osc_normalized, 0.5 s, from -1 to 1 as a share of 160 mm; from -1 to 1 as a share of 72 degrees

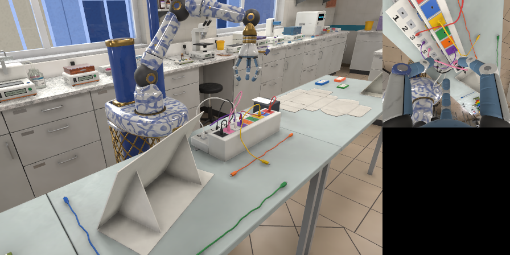R 402 321 307, 9 -15 -98, 52 -84 17, 54, tips 0 -35 146, 30 17 146, -31 18 146. Base. Camera 1090 -595 593, -70 58 -42, 65 75 -4

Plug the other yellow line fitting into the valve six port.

[0.000, 0.000, 0.000, 0.000, 0.000, 0.000, 0.23, 0.000, 0.000, 0.000, 0.000, 0.000, 0.000, 0.000, 0.000, 0.000, -0.123, -0.570, 0.003]
